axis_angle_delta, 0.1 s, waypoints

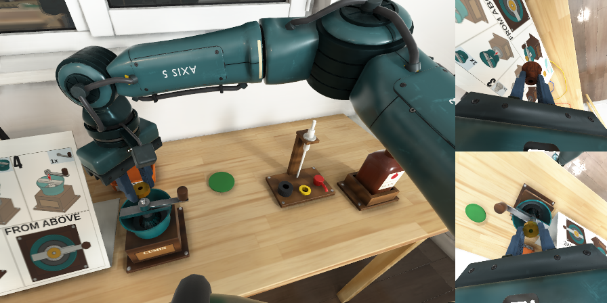R 389 116 188, -1 0 -100, -77 64 1, 29. L 327 432 251, 13 21 -97, -84 54 0, 23. Base. Head -8 41. Camera 113 -11 501, 75 -10 -66, -14 -99 0

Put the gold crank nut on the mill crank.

right position: 0.3 0.8 -1.6; rotation: 0.53 -0.78 0.32 0.5; gripper: 0.0
left position: 0.0 0.0 0.0; rotation: 0.99 0.10 0.02 0.3; gripper: 0.0
base: 0.0 0.0 0.0
